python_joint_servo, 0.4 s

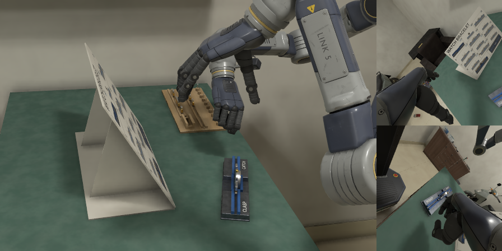R joints 39 54 -77 83 91 -81 -85, 447 -69 75, 13 13 -98, -47 88 5, 7, tips 17 29 106, 18 59 108, 6 43 73, -10 40 65, -21 39 59. L joints 60 71 -35 111 62 -115 23, 437 321 341, 0 0 -100, -100 0 0, 96, tips 15 12 123, 21 -106 124, 4 -106 125, -13 -107 122, -28 -104 102. Torso joints 589. Base. Camera 370 1132 676, 13 -89 -44, -99 -16 3
right.servo_j([0.689, 0.950, -1.336, 1.441, 1.587, -1.419, -1.488])
right.gripper.move(0.007)
right.move_thumb(0.017, 0.029, 0.106)
right.move_index(0.018, 0.059, 0.108)
right.move_middle(0.006, 0.043, 0.073)
right.move_ring(-0.010, 0.040, 0.065)
right.move_little(-0.021, 0.039, 0.059)
left.servo_j([1.046, 1.241, -0.611, 1.945, 1.091, -2.002, 0.401])
left.gripper.move(0.096)
left.move_thumb(0.015, 0.012, 0.123)
left.move_index(0.021, -0.106, 0.124)
left.move_middle(0.004, -0.106, 0.125)
left.move_ring(-0.013, -0.107, 0.122)
left.move_little(-0.028, -0.104, 0.102)
torso.move(0.589)
base.move(0.000, 0.000, 0.000)

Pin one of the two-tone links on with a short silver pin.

right.servo_j([0.882, 0.922, -1.354, 1.514, 1.503, -1.368, -1.283])
right.gripper.move(0.003)
right.move_thumb(0.017, 0.032, 0.106)
right.move_index(0.018, 0.058, 0.107)
right.move_middle(0.006, 0.044, 0.073)
right.move_little(-0.021, 0.039, 0.058)
left.servo_j([1.045, 1.244, -0.610, 1.943, 1.092, -2.003, 0.401])
